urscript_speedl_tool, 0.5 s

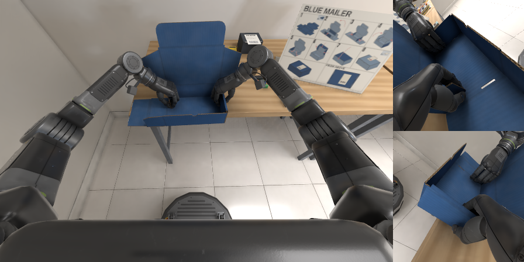R 113 469 445, 0 100 1, -100 0 -5, 4, tips 16 40 122, 21 59 125, 4 60 124, -12 60 120, -28 60 109. L -119 478 439, 2 100 1, -100 2 -1, 0, tips 19 -42 122, 20 -55 124, 4 -51 123, -12 -48 120, -28 -52 110. Base. Head 0 55. Camera 1355, 0 85 53, 100 0 0

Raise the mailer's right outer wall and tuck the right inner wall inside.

speedl(in_tool([-0.003, 0.000, 0.002, 0.00, 0.00, 0.00]), a=5) # right
rq_move(254) # right
set_thumb([-0.005, -0.024, 0.016]) # right
set_index([0.002, 0.014, 0.007]) # right
set_middle([0.000, 0.005, 0.003]) # right
set_ring([0.000, 0.002, 0.002]) # right
set_little([0.000, 0.000, 0.000]) # right
speedl(in_tool([-0.001, 0.002, -0.041, -0.01, 0.00, -0.01]), a=5) # left
rq_move(248) # left
set_thumb([-0.002, 0.031, 0.009]) # left
set_index([0.000, -0.023, 0.005]) # left
set_middle([0.000, -0.016, 0.002]) # left
set_ring([0.000, -0.013, 0.002]) # left
set_little([-0.001, -0.010, 0.000]) # left
set_base([0.000, 0.000, 0.000])
set_head([0.00, 0.00])
